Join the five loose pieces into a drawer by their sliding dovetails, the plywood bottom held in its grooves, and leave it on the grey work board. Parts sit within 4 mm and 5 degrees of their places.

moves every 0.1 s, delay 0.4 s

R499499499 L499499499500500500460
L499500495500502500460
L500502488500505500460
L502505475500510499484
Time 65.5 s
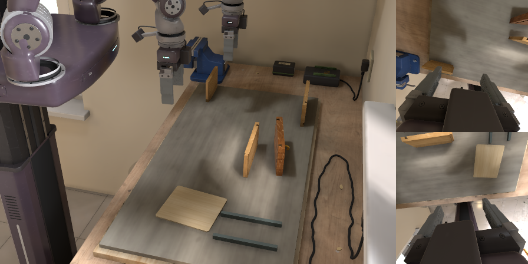C532 R482642524500600500480500402094e445528515 L525653611501600500479500402094e482540605

L504508462500516499500
L505511452499520499500
L506512448499522499500
L506513447499523498500
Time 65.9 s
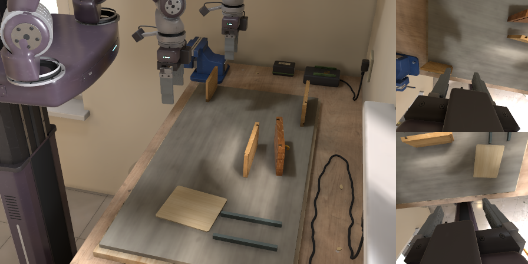C532 R482642524500600500480500402094e445528515 L526654606501600500472500404046e483541602

L506512447499523498500
L506512447499523498500
L507512447499522498500
L507513447499522498500
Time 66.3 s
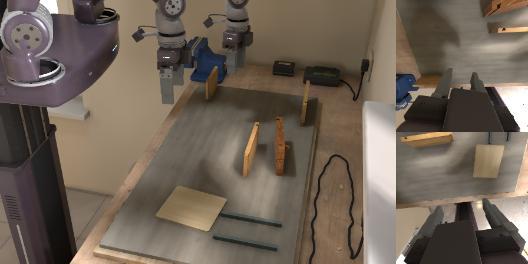C532 R482642524500600500480500402094e445528515 L529660585502600499444500417046e486546590

L507513447500523498500
L506512447500523498500
L506512447499523498500
L507512447499523498500
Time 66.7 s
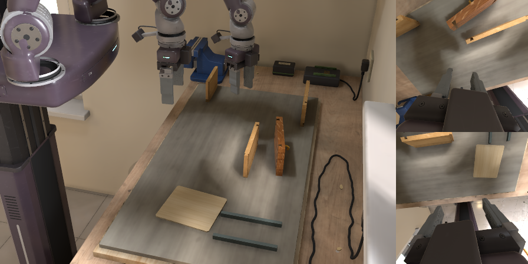C532 R482642524500600500480500402094e445528515 L532665564504600498421502439046e489553577

L507512447500523498500
L507513448500522498500
L507512450499521498500
L505509459499517498500
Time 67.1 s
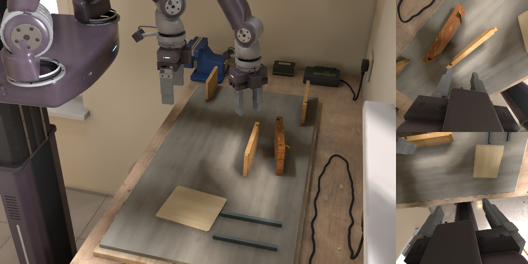C532 R482642524500600500480500402094e445528515 L535671541505600497405504468046e489562564

L503506472499513498500
L502503485500507499500
hold
hold
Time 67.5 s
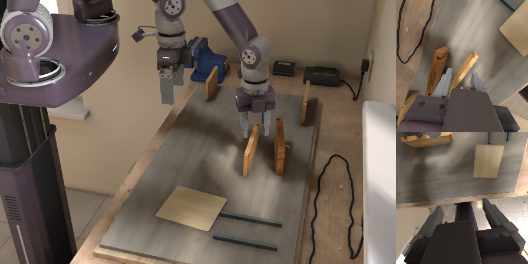C532 R482642524500600500480500402094e445528515 L537676521506600496400506497046e488575554

L499499501499500499500
hold
hold
hold
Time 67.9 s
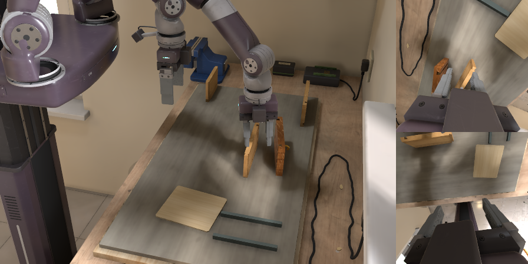C532 R482642524500600500480500402094e445528515 L538677517506600496400506503046e488579552

hold
hold
hold
L499498501
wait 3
B501504499
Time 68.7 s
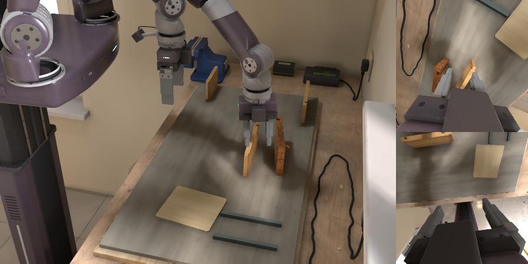C532 R482642524500600500480500402094e445528515 L538677517507600495400507503046e488578552

B503514497
B507529494
B510542491
B513552489
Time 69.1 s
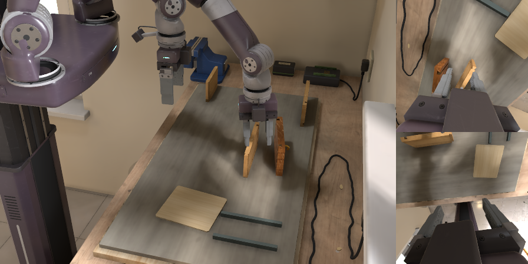C532 R482642524500600500480500402094e445528516 L538677517507600496400507503046e488578552

B514558488
B515561488
B514558488
L497499498 B513552489
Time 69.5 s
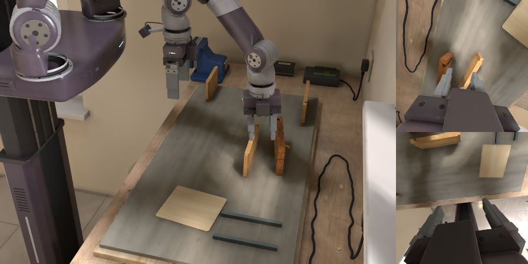C532 R488642536500600500478500402094e451528529 L544677529507600495400507506046e495578565

B510542491
B507529494
B504514497
hold
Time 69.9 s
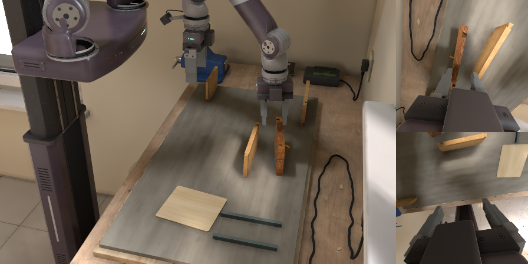C532 R499642557500600500474500403094e461528550 L554677547506600495401507509046e506578584

hold
hold
hold
hold
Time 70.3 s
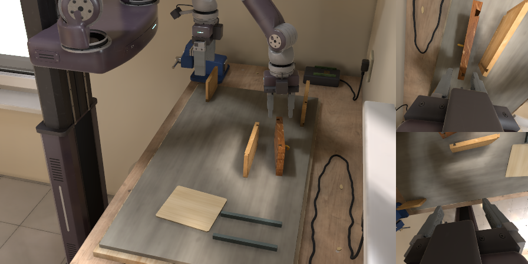C532 R503642563500600500473500404094e465527556 L558677552506600495401507510046e510578590

hold
hold
hold
hold
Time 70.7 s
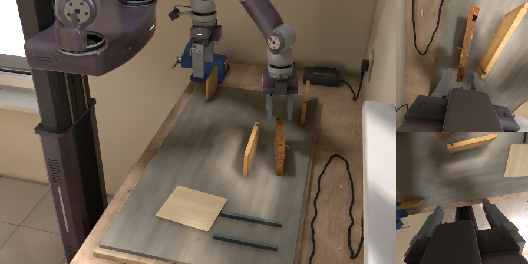C532 R502642562500600500473500404094e465528556 L557677551507600495401507510046e510578590

hold
L499502497
L499507494499501499500
L499516493
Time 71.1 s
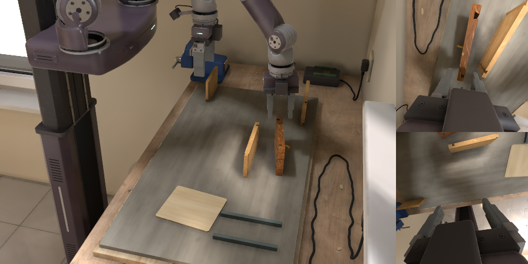C532 R502642562500600500473500404094e465528556 L557677552507600495401507510046e510578590

L499522495
L499520497
L500513498
L500506500
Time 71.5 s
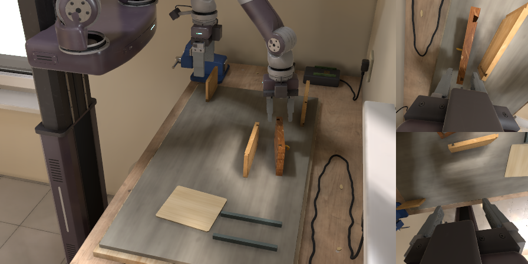C532 R502642562500600500473500404094e465528556 L557680550507600494401508511046e510582589

L499502501
hold
L499498500500500500460
L499499500500500500460
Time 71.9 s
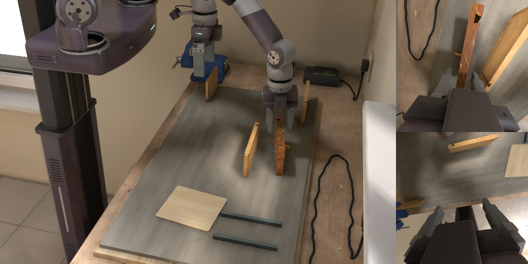C532 R502642562500600500473500404094e465528556 L558687548507600494401508511046e510589588

L499499501500500500462
hold
hold
hold
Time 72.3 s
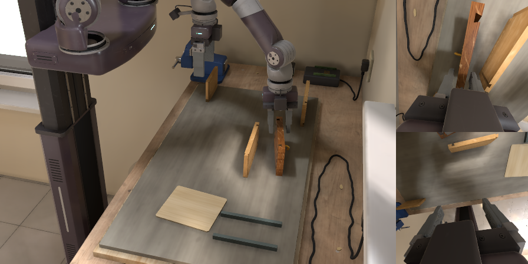C532 R502642562500600500473500404094e465528556 L558687548507600494401508511019e510589588

R502503497500495500460
R506508491500490500460
R512515483500481500460
R517521476500474500480 L500498500
R520525472500469500500 L500491500
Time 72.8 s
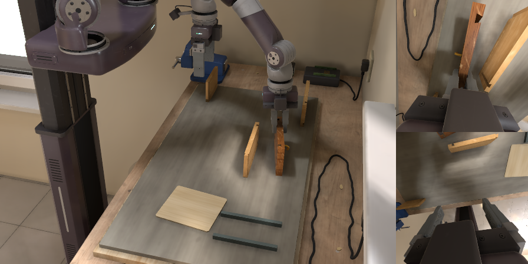C532 R503643561500600500476500403086e465528556 L557687549507600494401508511019e510589588

R520527471500467500500 L499480500
R520527471500467499500 L497463501499498500500
R519526471500467499500 L494450502499495500500
R519526470499467499500 L489445503499488501500
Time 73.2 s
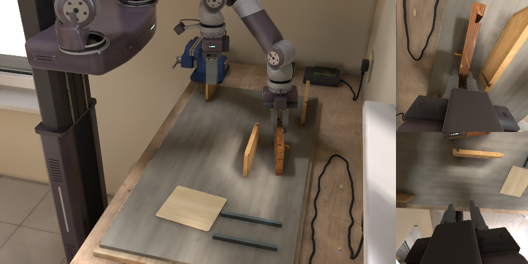C532 R510651552499600501510501400036e474535551 L558686549507600494401508511019e510588588

R520526470499467499500 L482452504499480502500
R521526471500466499500 L475470506499472503500
R521526471500467499500 L468488508499467504500
R521526471500468499500 L460499510499467504500
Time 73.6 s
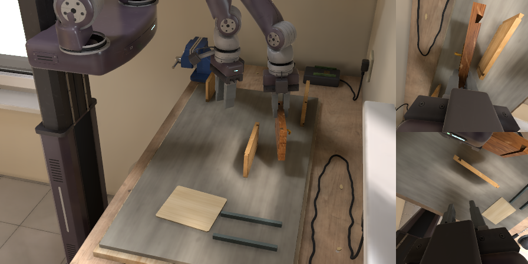C532 R518662540499600501554501416036e484546543 L556669549508600494400508503019e508571590

R519524473499470499500 L454501511499469503500
R514518480499476499500 L450502513499473503500
R508511487499484499500 L447501515499476503500
R504504494 L446501516499478502500
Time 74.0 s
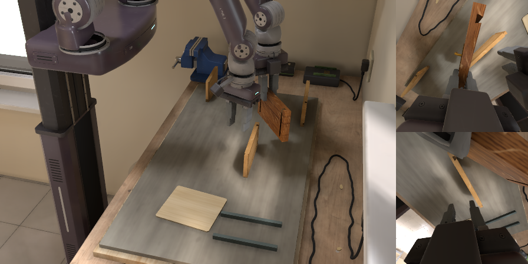C532 R527674527498600501587502450036e492558535 L543662552506600495408503460019e501558591

R501501499500498499500 L446503516500479502500
L446510515500480503500
L449518514500481503500
L457531512500484502500
